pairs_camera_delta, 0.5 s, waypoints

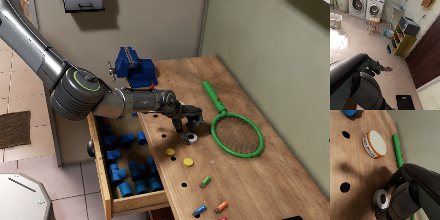R 94 95 1304, 31 85 43, 46 -53 71, 29, tips 17 23 148, 18 89 149, 7 52 88, -12 48 79, -25 47 71. L -814 -547 1807, 69 43 58, 43 40 -81, 114, tips 18 13 147, 25 -124 148, 5 -124 149, -15 -125 145, -33 -123 122. Camera 1058, 7 -78 -62

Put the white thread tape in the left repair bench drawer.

R: position x=+0 y=+0 z=+0 grip=-18 thumb thumb_x=+1 thumb_y=+15 thumb_z=-3 index index_x=+1 index_y=-14 index_z=-2 middle middle_x=+0 middle_y=+0 middle_z=-4 ring ring_x=+0 ring_y=+0 ring_z=-4 little little_x=+1 little_y=+0 little_z=-3 | L: position x=+0 y=+0 z=+0 rotation rx=+0.0 ry=+0.1 rz=+0.0
